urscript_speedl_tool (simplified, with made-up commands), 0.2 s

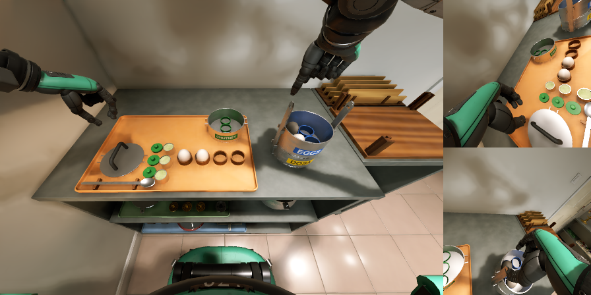R 191 183 340, -10 98 17, 68 -5 73, 29, tips 15 16 125, 15 78 125, 6 44 74, -10 40 66, -21 39 59. L -322 267 315, -1 100 0, -57 0 -82, 22, tips 14 -29 125, 24 -65 125, 7 -66 125, -10 -40 66, -22 -39 59. Base. Head 0 42. Camera 1245, 0 79 62, 100 0 0

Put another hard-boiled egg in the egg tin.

right: speedl(in_tool([0.053, -0.080, 0.040, -0.05, -0.19, -0.67]), a=5)
right: rq_move(178)
right: set_thumb([0.000, 0.000, 0.000])
right: set_index([0.000, 0.000, 0.000])
right: set_middle([0.000, 0.000, 0.000])
right: set_ring([0.000, 0.000, 0.000])
right: set_little([0.000, 0.000, 0.000])
left: speedl(in_tool([0.000, 0.000, 0.000, 0.00, 0.00, 0.00]), a=5)
left: rq_move(197)
left: set_thumb([0.000, 0.000, 0.000])
left: set_index([0.000, 0.000, 0.000])
left: set_middle([0.000, 0.000, 0.000])
left: set_ring([0.000, 0.000, 0.000])
left: set_little([0.000, 0.000, 0.000])
set_base([0.000, 0.000, 0.00])
set_head([0.00, 0.00])
